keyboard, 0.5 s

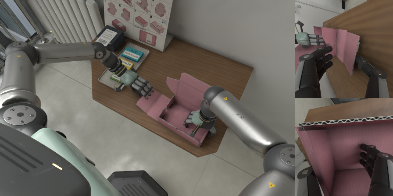R 187 894 310, -2 100 1, -82 -2 58, 85, tips 0 -52 145, 23 49 146, 0 50 146, -23 50 146. L -62 865 478, 66 58 -48, -48 82 32, 59, tips 0 39 145, 23 -38 147, 0 -38 147, -23 -38 147. Base. Camera 913, -5 88 47, 100 6 0

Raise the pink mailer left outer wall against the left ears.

R> x1 index 0 1 1 L> d47 r76 s33 k8 l12
